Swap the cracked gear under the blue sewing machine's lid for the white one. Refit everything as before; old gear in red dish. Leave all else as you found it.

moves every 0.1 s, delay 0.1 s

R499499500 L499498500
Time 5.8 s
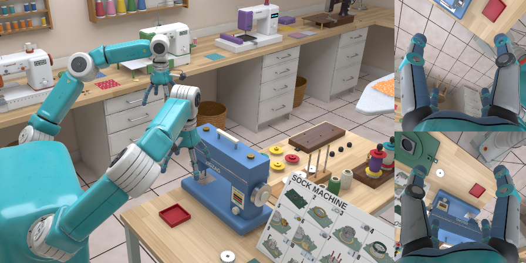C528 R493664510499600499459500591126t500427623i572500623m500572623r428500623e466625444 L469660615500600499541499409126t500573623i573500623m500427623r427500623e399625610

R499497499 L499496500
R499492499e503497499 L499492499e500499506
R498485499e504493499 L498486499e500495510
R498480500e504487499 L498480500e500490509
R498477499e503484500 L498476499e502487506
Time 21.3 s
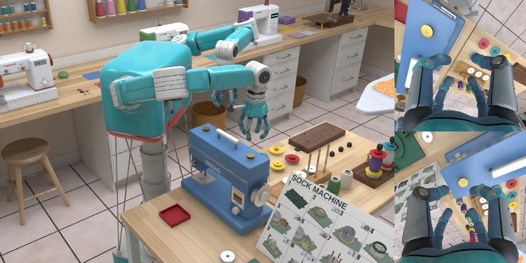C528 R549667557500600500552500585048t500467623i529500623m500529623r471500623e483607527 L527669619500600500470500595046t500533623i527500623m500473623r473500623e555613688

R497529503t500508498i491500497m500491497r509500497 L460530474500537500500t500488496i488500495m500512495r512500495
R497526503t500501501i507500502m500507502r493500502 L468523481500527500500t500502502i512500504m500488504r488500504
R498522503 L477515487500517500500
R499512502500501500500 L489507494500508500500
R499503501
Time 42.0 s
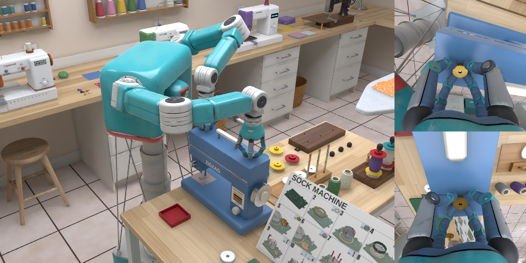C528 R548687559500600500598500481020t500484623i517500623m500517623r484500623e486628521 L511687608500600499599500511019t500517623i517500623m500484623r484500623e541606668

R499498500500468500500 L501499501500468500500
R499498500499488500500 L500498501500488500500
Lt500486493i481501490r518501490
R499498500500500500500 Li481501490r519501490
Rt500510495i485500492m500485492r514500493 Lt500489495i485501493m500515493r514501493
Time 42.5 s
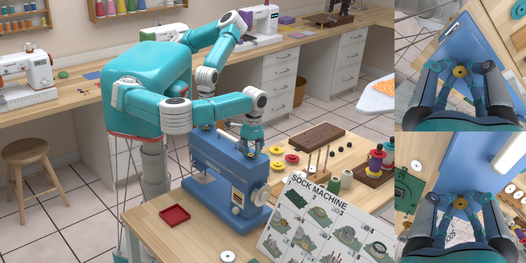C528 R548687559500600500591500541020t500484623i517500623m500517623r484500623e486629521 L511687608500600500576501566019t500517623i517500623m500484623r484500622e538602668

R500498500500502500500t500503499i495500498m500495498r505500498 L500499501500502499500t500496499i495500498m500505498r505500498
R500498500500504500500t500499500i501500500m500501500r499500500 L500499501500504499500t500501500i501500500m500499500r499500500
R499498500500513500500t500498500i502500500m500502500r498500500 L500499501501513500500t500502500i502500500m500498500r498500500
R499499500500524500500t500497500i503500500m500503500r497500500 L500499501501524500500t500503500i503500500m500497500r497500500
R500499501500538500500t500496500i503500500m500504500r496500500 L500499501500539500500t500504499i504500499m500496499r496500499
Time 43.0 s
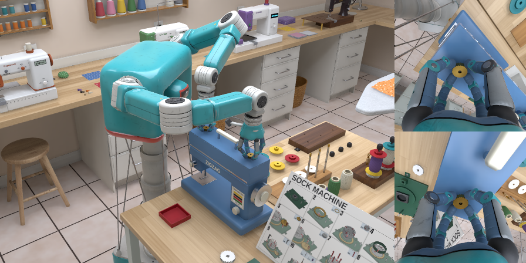C528 R548687559500600500596500527024t500482623i519500624m500519623r482500623e486629521 L511687608500600500584500555024t500519624i520500624m500481623r482500623e538603668

R499499501500550500500t500496500i504500500m500504500r496500500 L499499501500551500500m500496500r496500500
R499498501501555500500e500494501 L499499501501556500500i502500500
R499498500501556499500m500501500r498500500 L499499500501557500500t500501500m500498500
R499499500500556499500 L499499500500557500500r498500500
R499499501500556500500 L499499500500557500500
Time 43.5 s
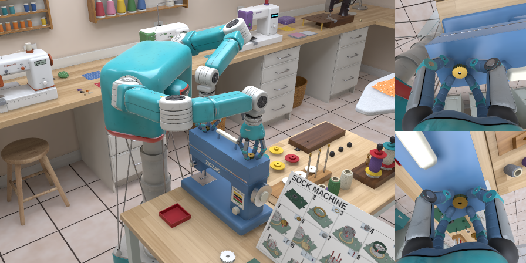C528 R548687559500600500584500445032t500477623i523500623m500523623r478500623e486627521 L511687609500600500596500471032t500523623i523500623m500477623r478500623e543610669

R499498501501556500500 L499498500500557500500
R499498500501557500500e499493501 L499498500500557500500
R499499500501557500500 L499499500500557499500
R499498501500556499500 L498499501500556499500
R499499500500556500500 L499499501501557500500
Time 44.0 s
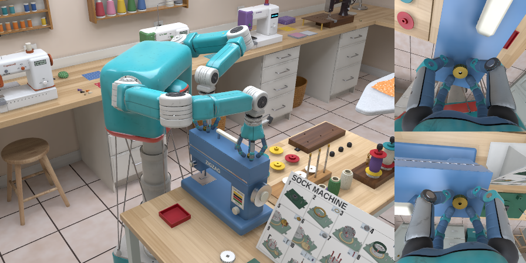C528 R548687559500600500483500402032t500477623i524500624m500523623r477500623e486625522 L511687608500600500510500400032t500523623i523500623m500477623r477500623e546617669

R499499500501557500500 L499499500501557500500
R499499500501557500500 L499499500500557500500
R499498500500556500500 L499498500500557500500
R499498501500556500500e501492503 L499498501500557500500
R499498501500557500500 L499499501500557500500
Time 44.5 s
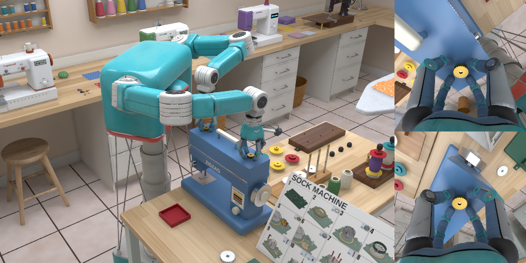C528 R548687559500600500405500467032t500477623i524500624m500523623r477500623e486623522 L511687608500600500417500444032t500523623i523500623m500477623r477500623e548623669

R499498501500557500500 L499499500500557500500
R500499500500556499500 L499499500501557499500
R499499500500556499500 L499499500501557499500
R499498500501557500500 L499499500500557500500
R499498501501557500500e500492503 L499499501500557500500
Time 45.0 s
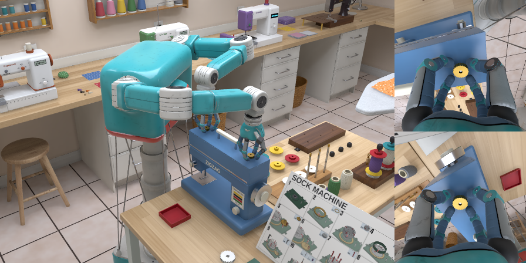C528 R548687559500600500426500567032t500477623i524500624m500523623r477500623e486620523 L511687608500600500411500546032t500523623i523500623m500477623r477500623e549627669

R499499501501556500500 L500498501501557500500
R499499500500556500500 L499498500501557500500
R499498500500552500500 L499499500500553500500
R499498501500533500500 L499499500500533500500
R499499501500512500500 L499499500500512499500
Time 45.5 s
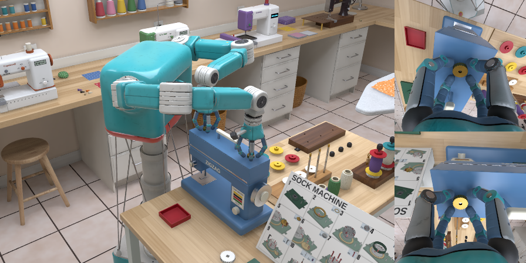C528 R548687559500600500516500599032t500477623i524500624m500523623r477500623e486617525 L511687609500600500492500600032t500523623i523500623m500477623r477500623e550630669

R499499500 L499499500
hold
Rt500505500i495500500m500495500r504500500 Lt500497500i496500500m500504500r503500500
Ri494500500m500494500 L499498501500499500500t500496500i495500500r504500500
R499498500500499500500t500505500i494500500m500494500r505500500 L499498500500498500500t500496500i495500500m500504500
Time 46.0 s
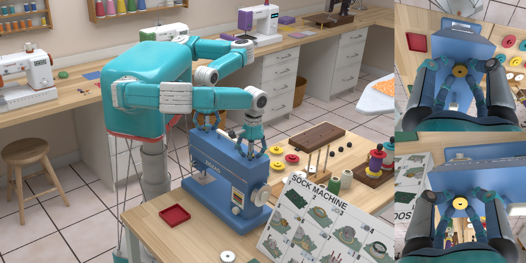C528 R548687559500600500520500598031t500478623i523500624m500522623r478500623e486617525 L511687608500600500496500600031t500522623i522500623m500477623r477500623e550630669

R499498500500497500500t500505500i494500500m500494500r505500500 L499498500500497500500t500496500i495500500m500505500r504500500
R499498500500493500500i494500499m500499499r505500500 L499499500500493500500t500498500i499500499m500505500r504500500
R500499500500480500500t500502499i497500498m500496498r502500499 L500499500500480500500t500501500i500500499m500505500r504500500
R500499500500466500500t500507496i490500495m500489495r509500496 L500499500499466500500m500500499r504500500
R499499501500455500500t500512494i483500491m500481491r516500492 L499499501499455500500t500497499i496500499m500504498r502500499
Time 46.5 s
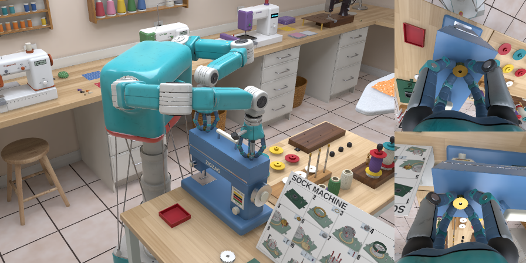C528 R548687559500600500498500600022t500483624i518500624m500518624r482500623e486617524 L511687608500600500473500596023t500520623i520500623m500483624r483500623e549630669

R499498501500448500500t500512493i482500490m500480490r516500491e500503499 L499499501500448500500t500491496i488500495m500510495r509500495
R499498500499446500500t500512494 L499499500500445501500t500488495i484500493m500514494r513500493e498492499
R499498500499445499500 L499499500499445500500i486500494
R499498501500445500500t500512494i482500491r516500491 L499498500499445500500
R499498500500445500500m500481490 L499498500500444500500t500489495m500513493r513500493
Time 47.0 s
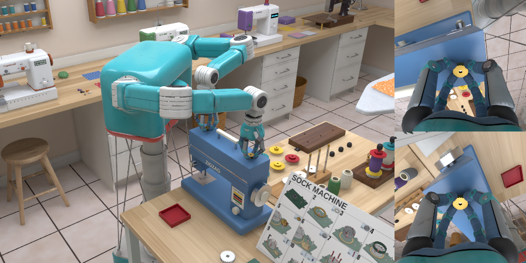C528 R548687559500600500416500554020t500484623i516500623m500517623r483500622e486620523 L511687609500600500405500531020t500518623i517500623m500484623r483500622e549626669

R499498500499445500500t500513493i482500490r517500491 L499498500500444500500i485500493m500515493r515500493
R499498500499445500500i481500490m500480489 L499498500499444500500t500487494i483501491m500517491r517501491
R499498500500444500500r518500491 L499498499499444500500t500486493i482501490m500518490r518501490
R499498500500445500500e499501499 L499498499499444500500r518501490
R499498500500445500500 L500498499500444500500i482501491r518501490
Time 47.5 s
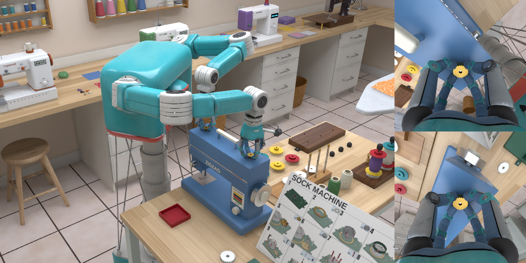C528 R548687559500600500411500455020t500484623i516500623m500517623r483500622e486623522 L511687609500600500426500433020t500517623i517500622m500484623r483500622e548623669

R499498500499445500500 L500498499500445500500i483501491r518501490
R499498500500445500500 L500498499499444499500
R499498500500445500500 L500498499499445499500
R499498500500445500500 L500498499499444500500e495487499
R499498500499445500500 L501498499499444500500
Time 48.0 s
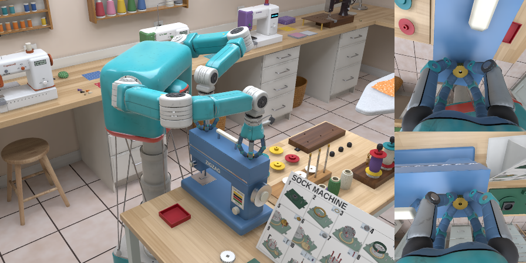C528 R548687559500600500493500400020t500484623i516500623m500517623r483500622e486625522 L511687609500600500520500402019t500517623i517500622m500484623r484500622e547618669

R499498500499445500500 L501498500500444500500
R499498500500445500500 L501498500500444500500
R499498500500445500500e499501499 L501499500500445499500
R499498500500445500500 L501498500500445499500
R499498500499445500500 L501498500499444500500
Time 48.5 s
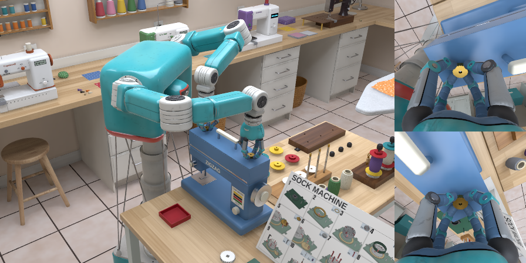C528 R548687559500600500576500435020t500484623i516500623m500517623r483500622e486627521 L511687609500600500591500459019t500517623i517500622m500484623r484500622e544611669

R500498500499445500500 L501499500499444500500
R500498500499445500500 L501498501500444500500
R499498500500449500500 L501498501500448500500
R499498500500468500500 L501499501500468499500
R500498500500488500500
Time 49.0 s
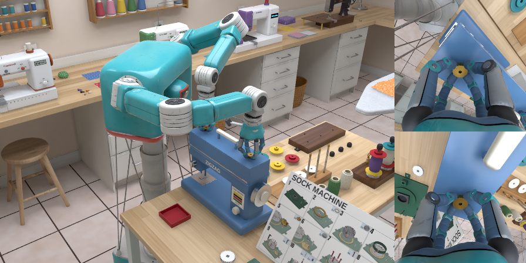C528 R548687559500600500593500536020t500484623i516500623m500517623r483500622e486630521 L511687608499600499579501562019t500517623i517500622m500484623r484500622e539604668

L500498501500498500500
hold
hold
R499498500500501500500t500510495i485500492m500484492r514500493 L500499501501502499500t500490495i486501493m499514493r514501493
R499498500500504500500t500504499i495500498m500494498r505500498 L500499501501505499500t500497498i495500498m500505498r505500498
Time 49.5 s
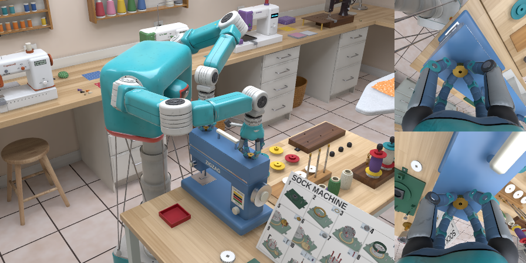C528 R548687559500600500592500540020t500484623i517500623m500517623r483500622e486630521 L511687608500600499576501565020t500517623i517500622m500484623r484500622e539603668

R500498500500513500500t500499500i501500500m500501500r499500500e500495501 L500498501500513500500t500501500i501500500m500499500r499500500
R500498500500524500500t500498500i502500500m500502500r498500500 L500499501500524500500t500502500i502500500m500498500r498500500
R499499500500538500500t500497500i503500500m500503500r497500500 L500499501500539500500t500503500i503500500m500497500r497500500
R499499501500549500500t500496500i503500500m500504500r496500500 L500499501501551500500t500503500i503500500m500498500r497500500
R500499501500555500500t500496499i504500499m500504499r496500500 L500499500501557500500i502500500
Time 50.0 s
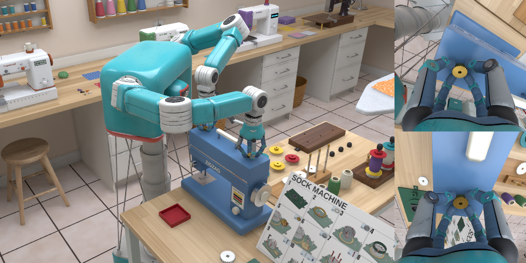C528 R548687559500600500600500495026t500481623i520500624m500520624r481500623e486628521 L511687608500600500597500524027t500520623i520500623m500480623r481500623e541606669

R500499501500556500500 L499499500500558500500
R499499501501556499500t500498500i502500500 L498499501500558500500m500500499
R499498501501556499500e500495501 L499498501500558499500
R499498500500556500500 L499499500500558499500m500498500
R499498500500556500500 L499499500500558500500r499500500
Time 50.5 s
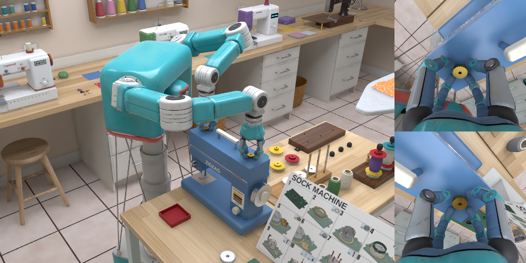C528 R549687559500600500545500411033t500476623i524500623m500523623r477500623e486627521 L511687608500600500566500425029t500522623i522500623m500479623r479500623e545614669

R499499500501557500500 L499499500501558500500t500501500i501500500
R499498500501556500500e499493501 L499499500501557500500r498500500
R499498500500556500500 L498499500500558500500m500499500
R499498501500556500500 L499498501500558500500
R499499501500556499500 L499498501500558500500
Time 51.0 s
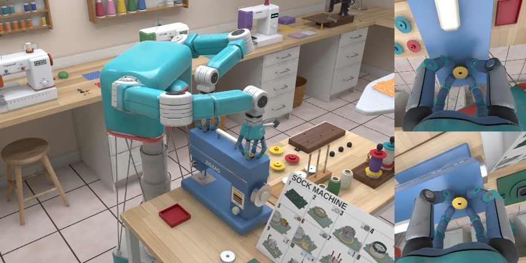C528 R548687559500600500444500417034t500476623i524500623m500523623r477500623e486624522 L511687608500600500464500407032t500523623i523500623m500477623r477500623e547620669

R499499500500556499500 L500499500500558500500
R499498500501556500500 L499499500500557499500
R499498501501556500500e500493502 L499499500500557499500
R499499500500557500500 L499499500501558500500
R499499501500556500500 L499498501501558500500
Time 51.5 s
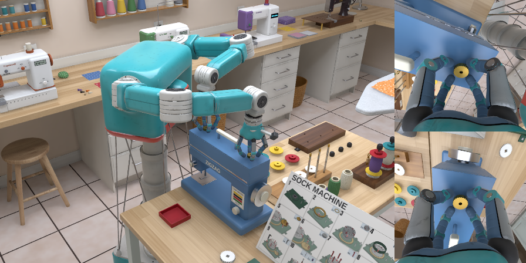C528 R548687559500600500400500497034t500476623i524500623m500523623r477500623e486622523 L511687608500600499402500478032t500523623i523500623m500477623r477500623e549625669

R499499501501556500500 L499499501500558500500
R499498500501556500500 L499499500500558500500
R499498500500556500500e500492503 L499499500501558500500
R500498501500556500500 L499499500501558499500
R499499501500557500500 L499499501500558499500
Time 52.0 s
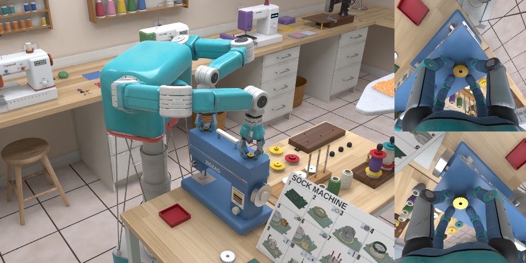C528 R548687559500600500458500591034t500476623i524500623m500523623r477500623e486619524 L511687608500600500444500583032t500523623i523500623m500477623r477500623e549629669

R499499500500553500500 L499498501500554500500
R499498500500533500500 L499498500500534500500
hold
hold
hold
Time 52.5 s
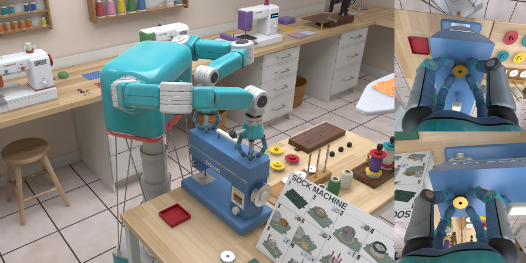C528 R548687559500600500518500598034t500476623i524500623m500523623r477500623e486617525 L511687608500600500503500600032t500523623i523500623m500477623r477500623e550631669

R499499501t500505500i495500500m500496500r504500500 Lt500496500i495500500m500505500r504500500
R498499501500499499500 L499499500500499500500
R498499500500497499500t500505500i494500500m500496500r504500500 L499499500500497500500t500496500r504500500
R499498500500493500500t500505500i494500500m500496500r504500500 L499499501500493500500t500496500i495500500m500505500r504500500
R500498500500480500500t500505500i494500500m500496500r504500500 L500499501500480500500t500501500i501500500m500505500r504500500
R500499501500466500500t500500499i499500499m500496500r499500500 L500499500500466500500i501500500m500501500r504500500
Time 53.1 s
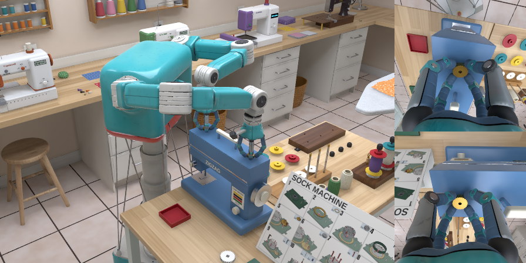C528 R548687559500600500508500600023t500482624i518500624m500519623r481500623e486617524 L511687609500600500494500600023t500519623i519500624m500482623r481500623e550631669

R499499501500456500500t500503498i496500498m500499499r502500499 L500499500500454500500t500498500i497500499m500503499r501500500
R499499501499449500500t500508496i489500495m500492496r510500496e500503499 L499498501500447500500t500492497i489500495m500510495r508500496
R500499500499446500500t500514494i482500491m500485492r517500492 L499498501499444500500t500488495i483500492m500515492r514500492
R500498501499446500500t500516492i478500488m500481490r520500489 L499499500499443500500i485500493e499491501
R499498501500446500500t500513494i481500490m500484492r516500491 L499498500499443500500
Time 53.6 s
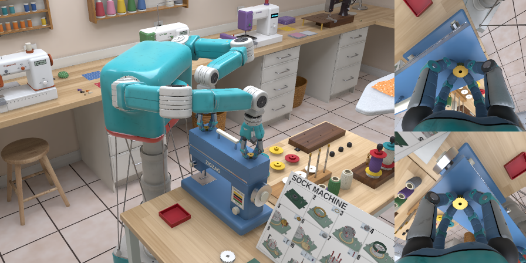C528 R548687559500600500427500569020t500484623i517500623m500517622r483500623e486619524 L511687609500600500417500555020t500518623i517500623m500484623r484500622e549628669

R499498501500445500500t500510495i484500492m500487494r513500493 L499498500499443500500r513500494
R499498501500445500500t500512495i483500491m500486493r515500493 L499498500500443500500t500489495i485500493m500515493r515500493
R499498501499445500500t500510495i485500492m500488494r513500494 L499498500500443500500t500487494i483500491m500517491r517500491
R499498501499445500500t500512494i483500491m500486493r515500493e500503499 L499498500499442500500t500486493i481500490m500519490r519500490
R499498501500445500500t500510495i485500493m500488494r513500494 L500498500499442500500
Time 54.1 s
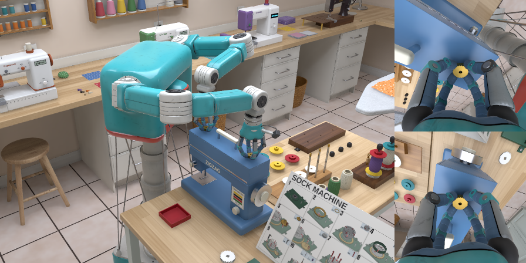C528 R548687559500600500401500484020t500483623i516500623m500517622r483500623e486623523 L511687609500600501407500463020t500518623i517500623m500484623r483500622e548624669

R499498501500446500500t500511495i484500492m500487494r514500493 L500498499499443500500
R499498501500446500500t500512494i482500490m500485492r516500492 L500498499499443500500m499519490
R499498501499446500500t500514493i480500489m500483491r518500491e501503500 L500498500499443500500
R499498500499445500500i479500488m500482490r519500490 L500498499500443500500
R499498500500445500500t500512494i482500491m500484492r516500492 L500498499500443500500
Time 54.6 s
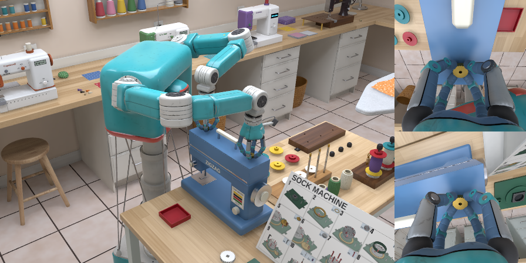C528 R548687559500600500472500404020t500484623i516500623m500517622r483500623e486625522 L511687609499600500499500400019t500517623i517500623m500484623r483500622e547620670

R499498500500445500500t500510495i485500493m500487494r513500494 L500498500500442499500m499519489e494485499
R499498500499445500500 L500498500499442499500m499519489r519499490
R499498500499446500500 L501498500499443499500i481499490m498519489r519499490
R499498500499446500500e500500500 L501498500500443500500i481499490m498519489r518499490
R499499500499446500500t500511495i484500492m500486493r514500493 L501498500500443500500i481499490m498519490r518499490
